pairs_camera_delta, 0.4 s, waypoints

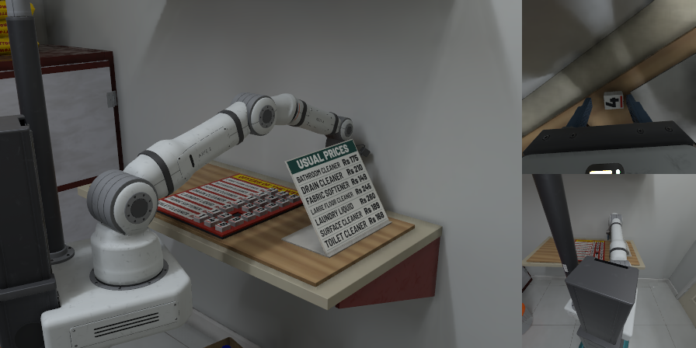R 234 76 1709, 2 95 31, 30 29 -91, 63. Base. Camera 1501, -1 -95 -31

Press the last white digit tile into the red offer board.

position x=+0 y=+2 z=+0 rotation rx=-0.1 ry=+0.1 rz=+0.1 grip=-39 | base forward=+1 left=+0 turn_left=+0.0
